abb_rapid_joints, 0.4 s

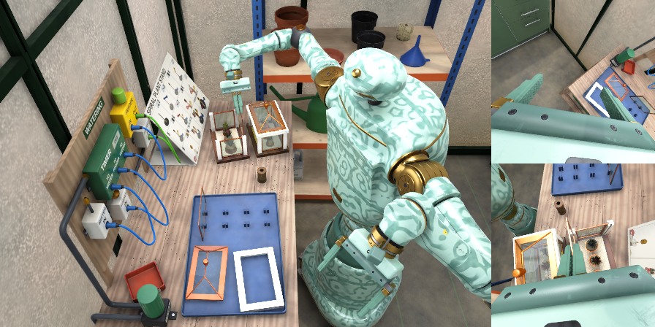R joints 78 101 -73 104 -79 95 -112, 354 -441 189, 9 59 -80, 99 -15 0, 2. L joints 19 85 31 128 125 -120 -88, 416 431 363, 63 9 -77, 27 -96 11, 110. Torso joints 296. Base. Camera 708 756 1154, -20 -67 -71, -94 34 -5
T_ROB_R: MoveAbsJ [77.8,101.5,-72.6,104.5,-78.9,95.0,-111.7], vmax, fine, tool0;
T_ROB_R: g_MoveTo 2.3;
T_ROB_L: MoveAbsJ [19.5,85.0,31.0,127.7,124.7,-120.3,-88.2], vmax, fine, tool0;
T_ROB_L: g_MoveTo 110.0;
Set_torso [296.4];
Set_base [0.0,0.0,0.0];

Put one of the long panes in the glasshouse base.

T_ROB_R: MoveAbsJ [75.1,100.7,-77.3,104.2,-76.3,87.4,-112.8], vmax, fine, tool0;
T_ROB_R: g_MoveTo 0.0;
T_ROB_L: MoveAbsJ [19.5,85.0,31.0,127.7,124.7,-120.4,-88.2], vmax, fine, tool0;
Set_base [0.0,0.1,0.0];
